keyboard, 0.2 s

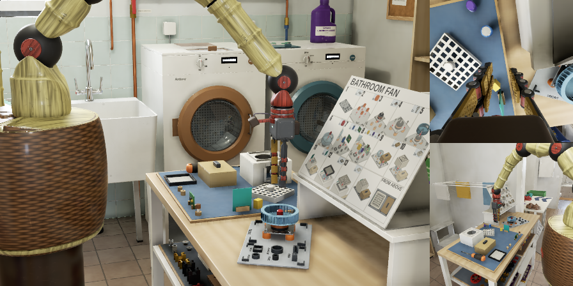R 185 514 1675, 0 100 -1, 15 -1 -99, 32. Base. Camera 616, 0 24 97, 100 0 0

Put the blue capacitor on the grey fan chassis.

> d35 f7 w20
